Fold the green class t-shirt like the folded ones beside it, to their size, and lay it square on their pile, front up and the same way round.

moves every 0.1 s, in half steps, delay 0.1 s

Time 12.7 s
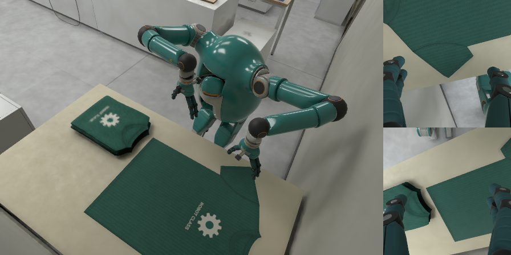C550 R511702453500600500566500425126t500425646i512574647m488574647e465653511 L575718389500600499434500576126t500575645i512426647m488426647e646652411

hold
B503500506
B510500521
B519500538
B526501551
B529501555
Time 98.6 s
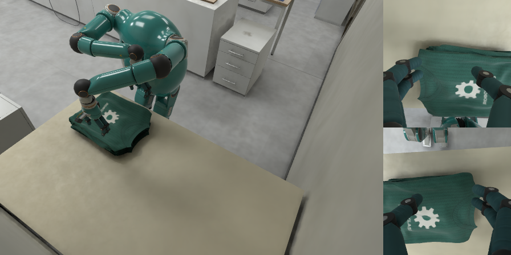C550 R453723497500600500586500449078t500452645i512547647m488547646e382674520 L414723431500600500414500552078t500548645i512453647m488452647e483649453

L507500493
R502500498
hold
hold
R502504502 L498504500
R503508507 L496508497
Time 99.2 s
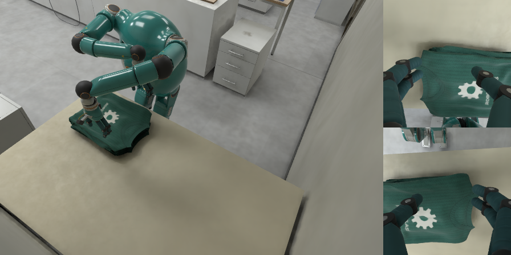C550 R455724496500600500586500449078t500452645i512547647m488547646e385674519 L415724429500600500414500552078t500548645i512453647m488452647e485650452

R504516511500498500500 L493514493500502500500
R504522513 L492518488500506500500
R505528515500496500500 L490526488500506500500
R507534516 L491530486500506500500
R509536516500496500500 L491532486498508500500
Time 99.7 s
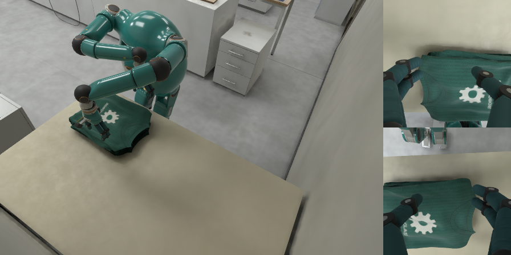C550 R456728499500600500587500450078t500452645i512547647m488547646e385677519 L414728427500600500416500554078t500548645i512453647m488452647e482653452

R507538516500496500500 L490536488498508500500
R504538511500496502500 L492538490500506500500
R504540509500496500500 L493540493500506500500
R503540507 L495538493500506500500
R501540506500498500500 L497540495500504500500
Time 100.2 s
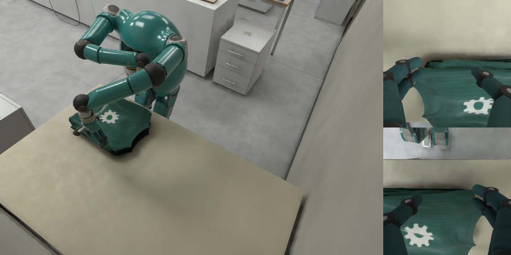C550 R458739502500600500588500453078t500452645i512547647m488547646e386683519 L411738424500600500420500560078t500548645i512453647m488452647e478660451

R503544505 L499544496
R504546503 L499546496
R502546502 L499548496
R500544502e502516502 L498550498e490522500
R498542502 L498546500
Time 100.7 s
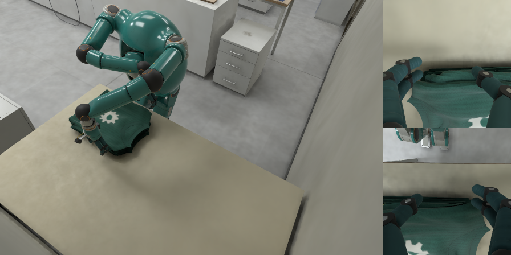C550 R459752504500600500589500454078t500452645i512547647m488547646e386690520 L411751423501600500421500561078t500548645i512453647m488452647e474668451

R500534500 L500538500
R500524500 L500528500
R500516500 L500518500
R500510500
L500502500
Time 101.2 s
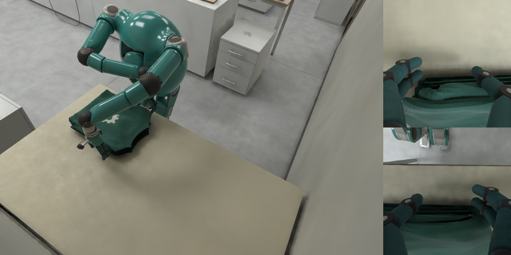C550 R459759504500600500589500454078t500452645i512547647m488547646e387693520 L411759423501600500421500561078t500548645i512453647m488452647e473672451

hold
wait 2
R498500498 L502500502
R497500495 L503500505
R495498493 L505498507
R495498493 L506498509500502502500
